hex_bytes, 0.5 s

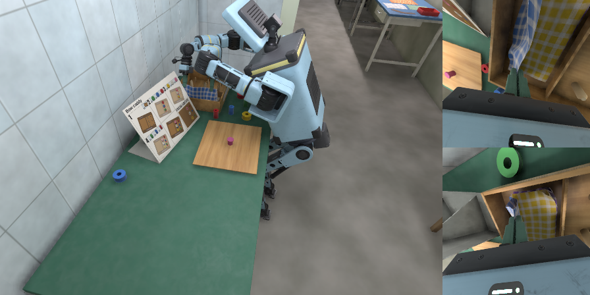R -201 803 1416, -8 92 -38, 22 39 90, 2. L -34 803 1376, -9 93 -37, 19 38 91, 2. Base. Camera 912, 2 68 73, 100 -3 0

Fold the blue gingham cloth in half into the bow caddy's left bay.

80193B852800800800FFF7FB92F84F800800800FFF800800800
